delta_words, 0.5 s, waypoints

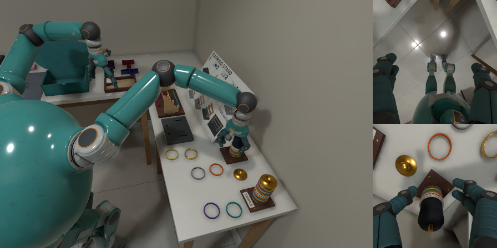R 224 656 566, 0 100 1, -82 -1 57, 61, tips 0 -40 146, 12 39 147, -12 39 147. L -367 568 875, 0 100 0, 89 0 -45, 126, tips 0 75 145, 12 -74 147, -12 -74 147. Base. Camera 758, 4 69 73, 100 -6 0

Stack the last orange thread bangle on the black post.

R left 51 down 62 near 48 cw 6 open 1t500500500i500500500m500500500 L right 0 B500500500
